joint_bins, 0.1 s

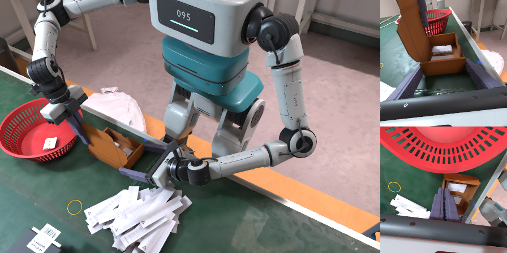R joints 75 43 -81 94 -87 78 131, 475 -141 91, -5 30 -95, -99 -14 1, 3. L joints 16 34 -43 96 -80 46 -74, 411 -13 21, 13 -92 -36, -99 -14 1, 103. Torso joints 329. Base. Camera 797 526 881, -53 -41 -74, -61 79 -1

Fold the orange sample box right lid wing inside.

128 128 128 128 128 127 128 86 128 128 128 128 128 128 128 195 128 128 128 128
